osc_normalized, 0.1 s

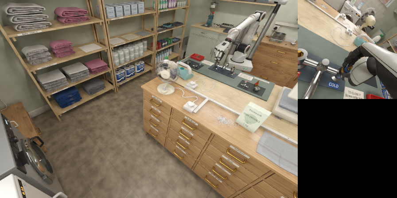R 513 -267 992, 1 0 -100, 87 -50 1, 23, tips 22 43 176, 34 85 178, 9 90 178, -14 61 80, -31 60 72. Base. Camera 2167 -426 1662, -69 -29 -66, -40 91 2

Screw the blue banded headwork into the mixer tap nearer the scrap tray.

[-0.002, 0.000, 0.000, 0.000, 0.000, -0.014, 0.87, 0.000, 0.000, 0.000, 0.000, 0.000, 0.000, 0.000, 0.000, 0.000, 0.000, 0.000, 0.000, 0.000, 0.000, 0.000, 0.000, 0.000, 0.000]
